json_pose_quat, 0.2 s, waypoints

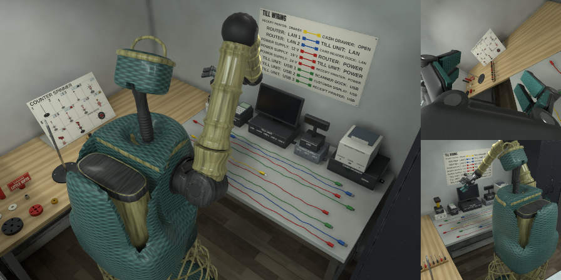R 612 134 430, -19 93 -31, 45 -20 -87, 112. Base. Camera -584 -715 1314, 62 44 -65, 56 -83 -3
{"arm": {"position": [0.612, 0.134, 0.430], "rotation": [0.583, -0.773, -0.244, -0.063], "gripper": 0.112}, "base": [0.000, 0.000, 0.000]}

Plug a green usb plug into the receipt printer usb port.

{"arm": {"position": [0.629, 0.065, 0.427], "rotation": [0.570, -0.807, -0.153, -0.016]}, "base": [0.000, 0.000, -0.001]}
